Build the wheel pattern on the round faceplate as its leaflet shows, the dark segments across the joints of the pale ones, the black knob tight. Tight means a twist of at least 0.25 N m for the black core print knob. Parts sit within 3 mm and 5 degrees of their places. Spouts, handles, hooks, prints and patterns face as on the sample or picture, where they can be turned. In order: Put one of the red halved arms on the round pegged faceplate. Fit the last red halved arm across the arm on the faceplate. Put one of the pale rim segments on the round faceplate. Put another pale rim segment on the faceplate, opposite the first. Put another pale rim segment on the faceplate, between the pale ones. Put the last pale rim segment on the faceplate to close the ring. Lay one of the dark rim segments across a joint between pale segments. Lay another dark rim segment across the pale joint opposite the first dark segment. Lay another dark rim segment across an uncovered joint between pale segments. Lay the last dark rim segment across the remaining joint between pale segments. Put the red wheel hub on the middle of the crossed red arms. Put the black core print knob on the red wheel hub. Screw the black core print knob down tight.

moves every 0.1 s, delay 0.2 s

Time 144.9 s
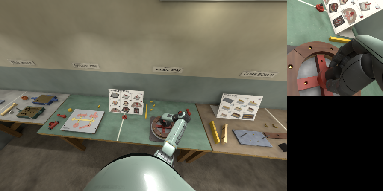C545 R552713363500600499448500586027t519533648i530579649m508579650r486550572e523660273 E491545

R499500500500535499500r500501497
R499500500500533499500
R500500501501532499500
R500500501501530499500r500501499
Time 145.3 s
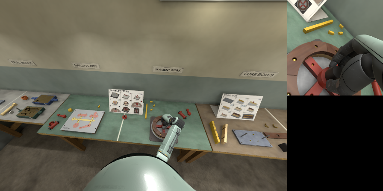C545 R552713363500600500493500600027t519533648i530579649m508579650r486551569e513665262 E491545

R500500500500529499500
R500500501500528499500
R500500501500528499500
R500500500500528500500
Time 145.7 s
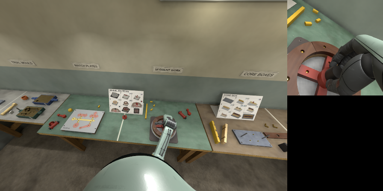C545 R552713363500600500542500591027t520533648i530579649m508579650r486551568e508667257 E491545

R500500501500528500500
R500500501499529499500
R500500500499530499500
R501500500500531500500
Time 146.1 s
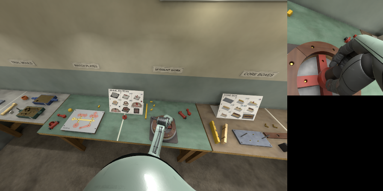C545 R552713363501600500577500563027t520533648i530579649m508579650r486551568e506667259 E491545

R501500500500533500500
R500500500500535500500
R501500501499537500500
R501500501499539501500
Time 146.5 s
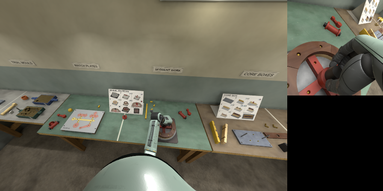C545 R552713363500600500599500516027t520533648i530579649m508579650r486551568e505665268 E491545

R501500500499540500500
R501500500499541500500
R501500500500538500500
R501500500500531501500t500515497
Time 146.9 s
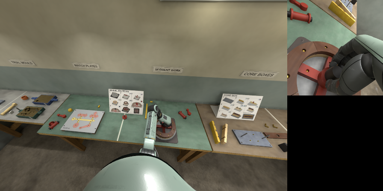C545 R553713363501600500593499463027t520532648i530579649m508579650r486551568e507658286 E491545

R501500499499519501500
R501500499499507501500
hold
hold
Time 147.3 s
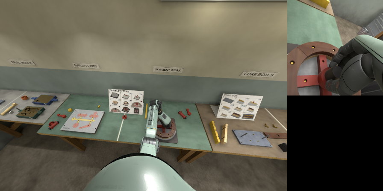C545 R552713363500600500577499436027t519532649i530579649m508579650r486551568e510652295 E491545

R500500499t501510497i500497499m500496498
R500500499500497501500t500502500i500499500m500499500
R500499499500490500500t500499500i500501500m500501500
R500499499500482500500
R500500500500472500500t499500500i500501500m500501500
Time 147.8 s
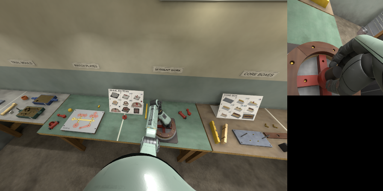C545 R552713363500600499579500439029t519531649i531579649m508579650r486551568e509653293 E491545

R500500500500462500500t499500500i500501500m500502500
R500500499500459500500t499498500i500503500m500503500
R500500499501459500500i500502500
R500500500501460500500t500498499i500501500
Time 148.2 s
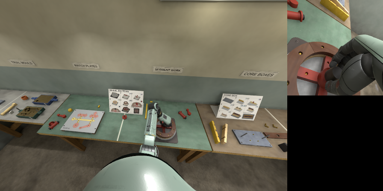C545 R553712363500600499599500490033t519529649i531581649m508582650r486551568e506661278 E491545

R500501500501462500500r500499503
R499501500501464500500t501500500r500498507
R500500500501467500500t501501500i500501500r500497508
R500500500501468501500r500498508
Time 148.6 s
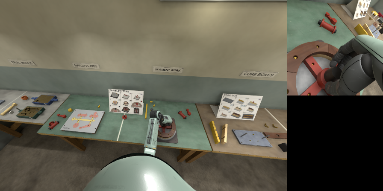C545 R552713363501600499592500540036t518527648i531582649m508583650r486551569e505666263 E491545

R500500500501470501500r500499505
R500500500501471500500r500500503
R500500500501471500500r500500502
R500500500501472501500m500501500
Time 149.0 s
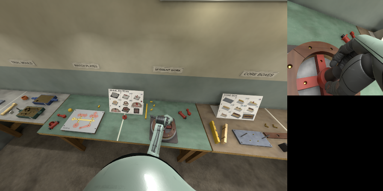C545 R552713363501600499558500582036t519528649i531583649m508583650r486548579e506667257 E491545

R501500500500472501500
R501500500500472500500
R500500500500471500500
R500500500500470501500
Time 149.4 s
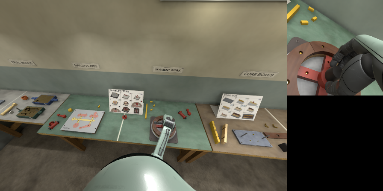C545 R552713363501600500518500598036t519528648i531583649m508584650r486548580e509666258 E491545

R501499500500468501500
R501500500500466500500
R500500500500464500500
R500500500499462501500
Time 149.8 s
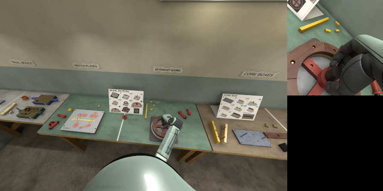C545 R552713363501600500475500597036t519528648i531583649m508584650r486548580e517664266 E491545

R501500500499460501500
R500500501499459500500
R500499501499458500500
R500499500499458500500
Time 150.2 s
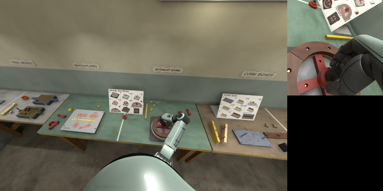C545 R553713363500600501425500566036t519528648i531583649m508584650r486548580e528656280 E491545

R500500500499458500500
R499500500499457500500
R499499500499458500500
R500499500499463500500
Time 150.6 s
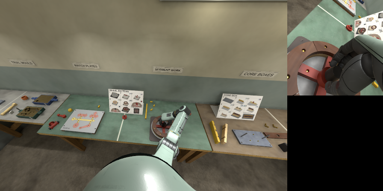C545 R552713363500600501400500499036t519528648i531583649m508584650r486548580e536643297 E491545

R500499499499470499500
R499499499499482499500
hold
R500499500
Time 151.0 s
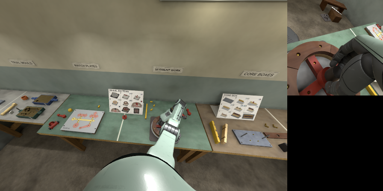C545 R552713363499600501409500458036t519528648i531583649m508584650r486548580e538632308 E491545

hold
R500500500500500500500t500501500m500499500
Rt500504500i500497500m500495500
R500500500500501500500t500505500
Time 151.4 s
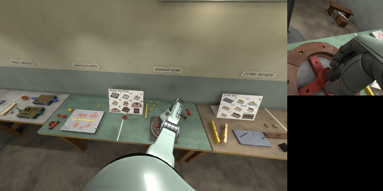C545 R552713363500600500410500455035t519529648i531583649m508584650r486548580e538632309 E491545

Ri500497500m500495500
R500500500500502500500t500499500i500497500m500499500
R500500500500507500500t500502499i500501500
R500500500500514500500t501508498i500499499m500496498r500500498
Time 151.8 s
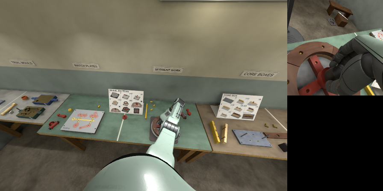C545 R552713363500600500409500459031t519530649i531580650m508580650r486548580e538632309 E491545

R500500500500526500500t501514497i499496499m500493498r500500496
R500500499500537500500t501512498m500494498
R500500499500541500500t502513497i499495499r500500496
R500500499500542500500t502514497i499494499m499494498r500500497
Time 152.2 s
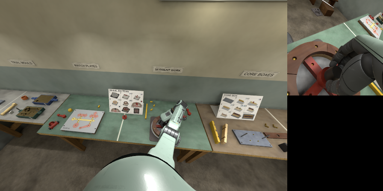C545 R552712363500600500400500502028t518532648i530580649m508579650r486548576e537641299 E491545

R499500499501543500500m499493498r500500497
R499500499501543500500r500501497
R499500500501543500500r500501497
R499501500501543500500
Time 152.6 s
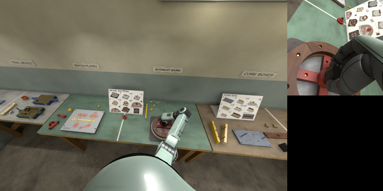C545 R552712363500600500417500556028t519532648i530580650m508579650r486549573e530655282 E491545

R499500500500541500500r500501497
R499500500500538499500
R500501500501536499500
R500500500501534499500r500501498
